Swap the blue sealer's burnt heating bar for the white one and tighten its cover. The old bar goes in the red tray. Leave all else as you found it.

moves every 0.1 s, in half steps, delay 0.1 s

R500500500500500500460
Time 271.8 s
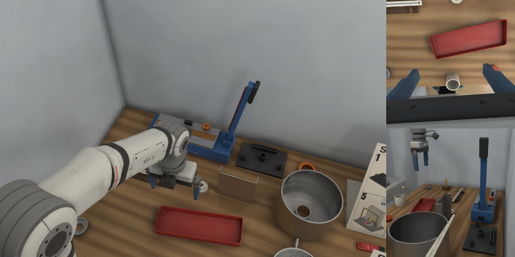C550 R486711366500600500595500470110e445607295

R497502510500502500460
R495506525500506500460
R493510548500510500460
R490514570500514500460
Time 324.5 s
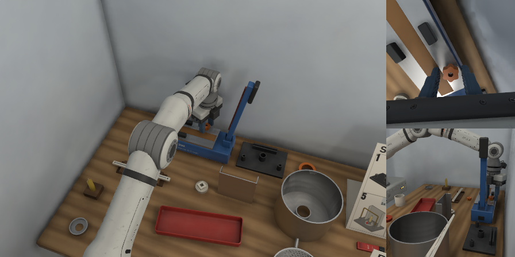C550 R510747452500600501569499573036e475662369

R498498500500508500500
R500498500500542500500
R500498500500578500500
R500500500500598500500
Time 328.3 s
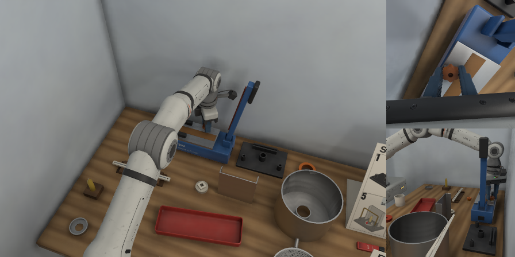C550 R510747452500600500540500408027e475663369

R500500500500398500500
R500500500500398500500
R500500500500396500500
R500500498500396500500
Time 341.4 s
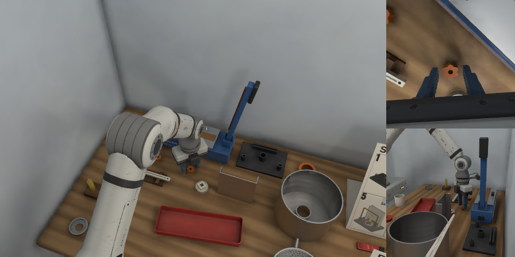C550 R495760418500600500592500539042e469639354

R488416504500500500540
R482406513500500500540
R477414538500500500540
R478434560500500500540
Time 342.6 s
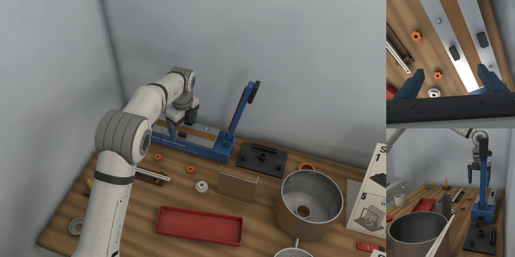C550 R490735440500600500558500581092e463641358

R501496538500452500500
R502496544500470500500
R504496542500486500500
R505496532
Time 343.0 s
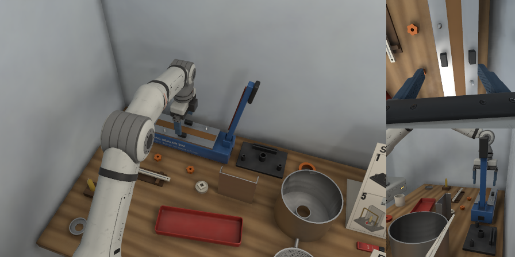C550 R491734449500600500536500593092e464648364

R503498518
hold
hold
hold
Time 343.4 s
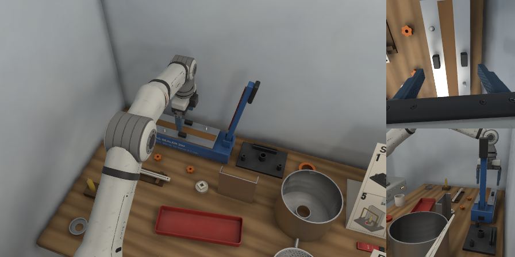C550 R491734451500600500536500593092e464650365

R500516500
R500534498
R500550498
R500554498
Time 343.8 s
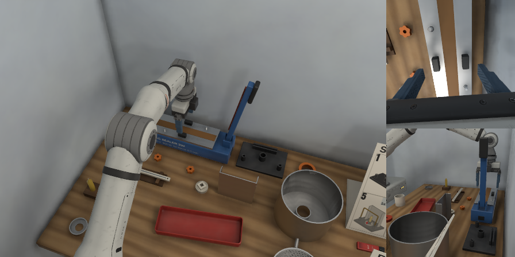C550 R491740451500600500536500593092e465652366

R500548498
R500534500
R500516500
hold
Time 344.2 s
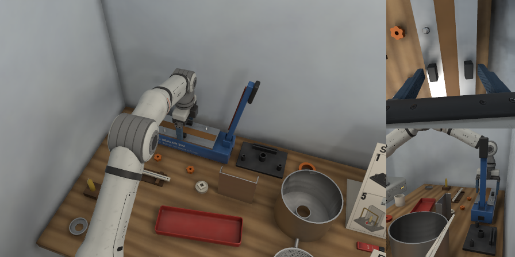C550 R491747451500600500536500593092e465655368

hold
R500498500500500500460
R500500500500500500460
R500500500500500500460
R500500500500500500460
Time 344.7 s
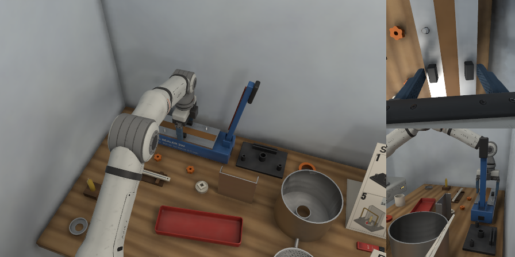C550 R491747451500600500536500593080e465655368

R500498500500500500460
R500498500500500500490
R500498500500500500490
R500498500500500500490
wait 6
R500498498
hold
hold
hold
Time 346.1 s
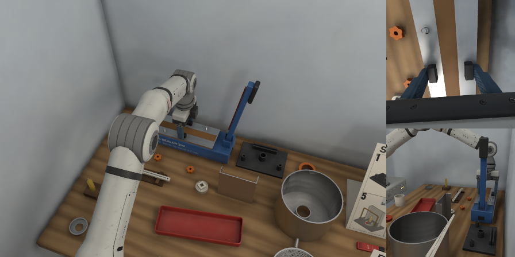C550 R491747451500600500536500593076e465655368

R500482500
R500466500
R498450498
R495444491500502500500
R483448466500510500500
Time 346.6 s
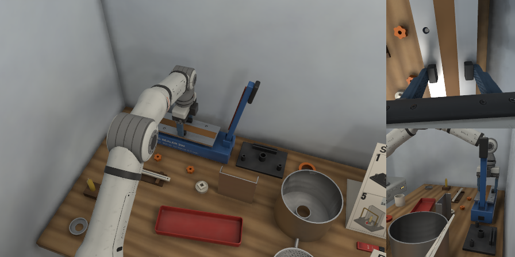C550 R491740451500600500537500593076e464651366

R469456440500522500500
R456468417500542500500
R448482406500558500500
R445494401500564500500
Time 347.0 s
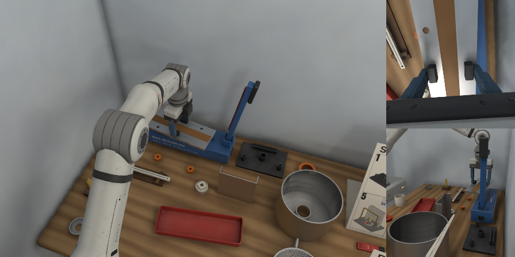C550 R484733438500600501556499583076e459635353

R445498399498566500500
R445504399498566500500
R445510401498566500500
R443512401500566500500
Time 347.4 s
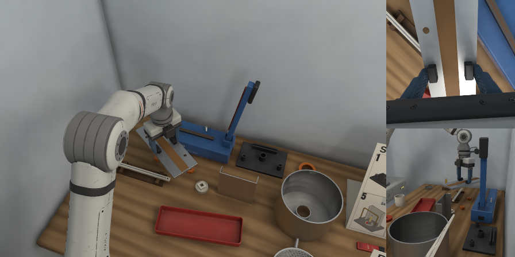C550 R472734417501600501588499547076e453623339

R443516401500566502500
R446520403500566502500
R446526405498566500500
R446532407498566500500
